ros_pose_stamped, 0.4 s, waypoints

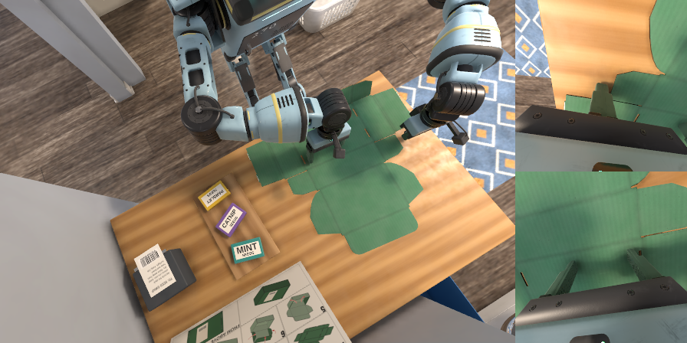R 563 -89 866, 21 -2 -98, -10 -100 0, 90. L 646 159 869, -1 0 -100, -11 -99 0, 0. Base. Camera 704 -348 1581, -26 6 -96, 49 87 -8
right_pose: {position: {x: 0.5630, y: -0.0894, z: 0.8665}, orientation: {x: 0.993, y: -0.048, z: 0.107, w: 0.006}}
right_gripper: {position: 0.0897}
left_pose: {position: {x: 0.6457, y: 0.1593, z: 0.8693}, orientation: {x: 0.998, y: -0.057, z: -0.003, w: 0.001}}
left_gripper: {position: 0.0000}
base: {forward: 0.0000, left: 0.0000, turn_left: 0.000}

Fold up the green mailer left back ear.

right_pose: {position: {x: 0.5602, y: -0.0903, z: 0.8525}, orientation: {x: 0.994, y: -0.038, z: 0.100, w: 0.012}}
right_gripper: {position: 0.0901}
left_pose: {position: {x: 0.6451, y: 0.1459, z: 0.8593}, orientation: {x: 0.999, y: -0.053, z: 0.000, w: 0.002}}
base: {forward: 0.0003, left: 0.0002, turn_left: -0.001}
